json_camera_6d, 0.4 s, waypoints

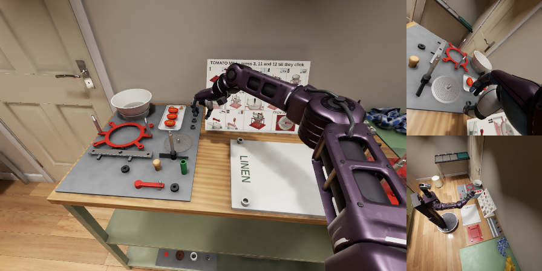R -6 -76 663, -11 71 70, -85 -43 30, 28, tips 13 19 105, 20 60 105, 6 60 105, -8 34 55, -18 33 50. Base. Head -14 41. Camera 530, 0 -75 -66
{"arm": {"position": [-0.006, -0.076, 0.663], "rotation": [-0.514, 0.560, -0.650, -0.851, -0.428, 0.305], "gripper": 0.028, "thumb": [0.013, 0.019, 0.105], "index": [0.020, 0.060, 0.105], "middle": [0.006, 0.060, 0.105], "ring": [-0.008, 0.034, 0.055], "little": [-0.018, 0.033, 0.050]}, "base": [0.000, 0.000, 0.000], "head": [-0.244, 0.715]}

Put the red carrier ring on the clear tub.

{"arm": {"position": [-0.007, -0.076, 0.663], "rotation": [-0.514, 0.561, -0.649, -0.851, -0.427, 0.305], "gripper": 0.028, "thumb": [0.013, 0.019, 0.105], "index": [0.020, 0.060, 0.106], "middle": [0.006, 0.060, 0.105], "ring": [-0.008, 0.034, 0.055], "little": [-0.018, 0.033, 0.049]}, "base": [0.042, -0.059, 0.236], "head": [-0.243, 0.715]}
